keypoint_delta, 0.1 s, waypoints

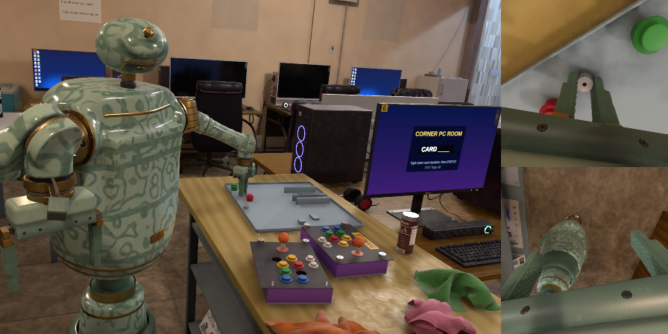R -273 352 595, 1 100 1, -74 1 -68, 110. L 11 601 1730, 0 100 0, 46 0 89, 18. Base. Camera 1463, 2 27 96, 100 -7 0

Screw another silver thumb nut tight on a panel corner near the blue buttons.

R500500500 L500430490492500484508500516 B500499500
